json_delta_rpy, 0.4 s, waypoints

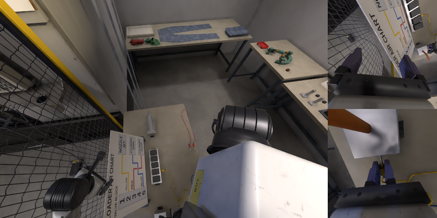R 33 159 55, 17 28 -94, 52 -84 -15, 14. L 434 68 466, 11 -15 -98, -98 14 -13, 94. Base. Camera 186 -61 1024, 19 -46 -87, -92 -39 0

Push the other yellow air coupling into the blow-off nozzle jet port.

{"right": {"position": {"x": 11.9, "y": 7.8, "z": 0.9}, "grip": 0.00}, "left": {"position": {"x": 0.0, "y": -0.1, "z": 0.0}}, "base": {"forward": 0.0, "left": 0.1, "turn_left": 0.0}}
